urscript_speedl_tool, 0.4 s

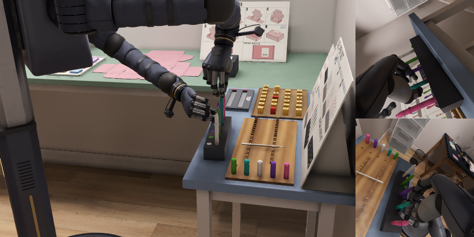R 114 462 1272, 0 100 0, -43 0 -90, 20, tips 14 29 124, 24 64 125, 6 64 125, -10 40 66, -21 39 60. L 97 546 1276, 93 26 -27, 28 0 96, 9, tips 15 -30 124, 15 -64 125, 6 -43 74, -10 -40 66, -21 -39 60. Base. Camera 615, -2 39 92, 100 5 0

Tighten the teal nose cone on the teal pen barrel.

speedl(in_tool([0.000, 0.000, 0.045, -0.01, 0.00, 0.00]), a=5) # right
rq_move(203) # right
set_thumb([0.000, 0.000, 0.000]) # right
set_index([0.000, 0.000, 0.000]) # right
set_middle([0.000, 0.000, 0.000]) # right
set_ring([0.000, 0.000, 0.000]) # right
set_little([0.000, 0.000, 0.000]) # right
speedl(in_tool([0.000, 0.000, 0.023, 0.00, 0.00, 0.01]), a=5) # left
rq_move(231) # left
set_thumb([0.000, 0.000, 0.000]) # left
set_index([0.000, 0.000, 0.000]) # left
set_middle([0.000, 0.000, 0.000]) # left
set_ring([0.000, 0.000, 0.000]) # left
set_little([0.000, 0.000, 0.000]) # left
set_base([0.000, 0.000, 0.000])
